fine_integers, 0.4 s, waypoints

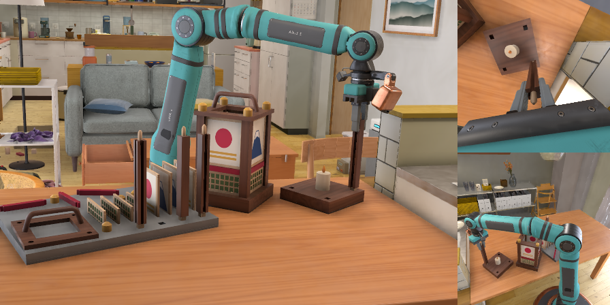R 605 369 222, 0 0 -100, -30 95 0, 22. Camera 1846 -696 519, -86 45 -24, 46 89 3
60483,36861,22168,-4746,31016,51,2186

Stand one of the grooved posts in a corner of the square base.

60483,36861,20768,-4619,31051,13,46
